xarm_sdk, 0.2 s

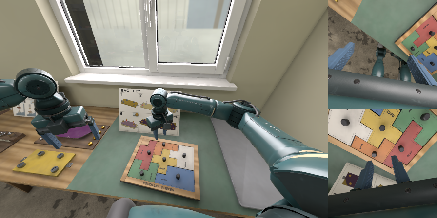R 462 -124 164, -1 0 -100, -26 97 0, 38. L 437 181 274, 0 0 -100, 0 -100 0, 110. Base. Head -18 36. Camera 112 -27 585, 77 -25 -59, -31 -95 0
right.set_servo_cartesian([462.4, -124.0, 163.7, 179.9, -0.6, -165.1])
right.set_gripper_position(290)
left.set_servo_cartesian([437.2, 180.9, 273.7, 180.0, 0.0, 0.1])
left.set_gripper_position(850)
base.move(0.0, 0.0, 0.0)
head.move(-18.1, 36.0)

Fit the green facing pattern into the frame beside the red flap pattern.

finish()
